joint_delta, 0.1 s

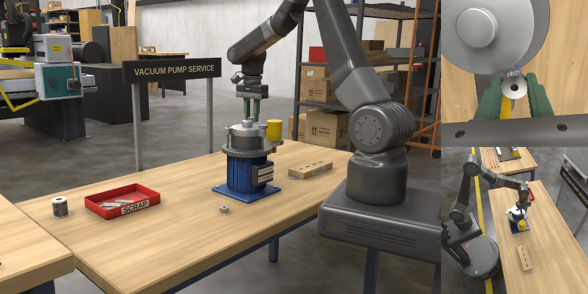R joints 20 39 77 0 64 -101, 538 -246 253, 0 0 -100, 99 -16 0, 27. Torso joints 474. Base. Camera -97 1036 514, 50 -83 -25, -86 -51 0

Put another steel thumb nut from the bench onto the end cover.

R500501500500499765492 B500500500
